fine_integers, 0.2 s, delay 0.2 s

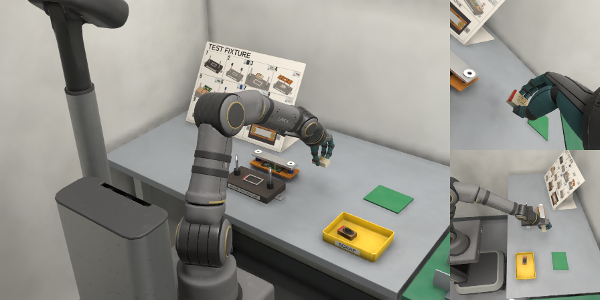R 598 29 118, 11 3 -99, 99 -7 11, 21, tips 13 22 104, 20 55 106, 5 56 105. Base. Camera -611 -636 952, 66 56 -50, 62 -78 -5
59847,2948,11842,22510,21044,1504,2073,1260,2210,10418,1983,5494,10566,548,5592,10504,0,0,0

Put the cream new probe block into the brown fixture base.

55183,12881,13643,22154,21284,2192,575,1450,4155,9787,1901,4426,10228,504,4835,10198,1,1,0
